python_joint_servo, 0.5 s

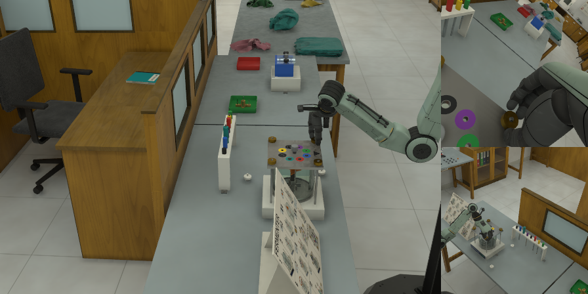R joints 32 7 119 -41 -113 61, 376 -328 234, 0 0 -100, -40 -92 0, 26, tips 15 33 148, 30 81 150, 8 75 148, -13 52 68. Torso joints 757. Base. Camera 1325 1107 1151, -32 -81 -49, -92 39 -3
arm.servo_j([0.563, 0.128, 2.071, -0.708, -1.976, 1.058])
arm.gripper.move(0.026)
arm.move_thumb(0.015, 0.033, 0.148)
arm.move_index(0.030, 0.081, 0.150)
arm.move_middle(0.008, 0.075, 0.148)
arm.move_ring(-0.013, 0.052, 0.068)
torso.move(0.757)
base.move(0.000, 0.000, 0.000)

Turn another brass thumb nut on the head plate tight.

arm.servo_j([0.614, 0.048, 2.171, -0.568, -1.812, 0.793])
arm.gripper.move(0.033)
arm.move_thumb(0.019, 0.030, 0.149)
arm.move_index(0.031, 0.082, 0.150)
arm.move_middle(0.009, 0.083, 0.150)
arm.move_ring(-0.013, 0.048, 0.080)
